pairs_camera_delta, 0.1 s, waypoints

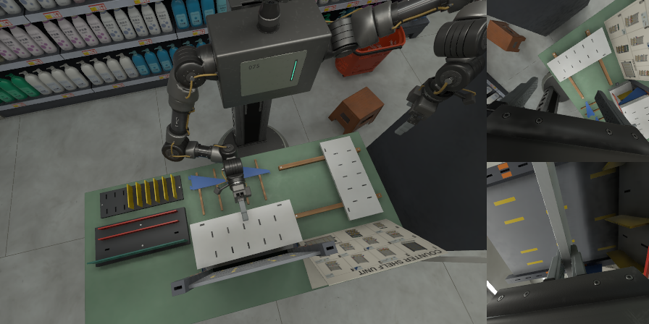R 7 211 921, 24 91 -35, 1 35 94, 13. L 522 -145 782, 1 36 93, -52 80 -30, 110. Base. Camera 1109, -1 -36 -93

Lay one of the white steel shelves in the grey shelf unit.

R: position x=+5 y=+11 z=+1 rotation rx=-0.5 ry=+0.1 rz=-0.4 grip=-12 | L: position x=+1 y=+0 z=+1 rotation rx=+0.2 ry=+0.5 rz=+0.4 | base forward=+0 left=+0 turn_left=+0.0
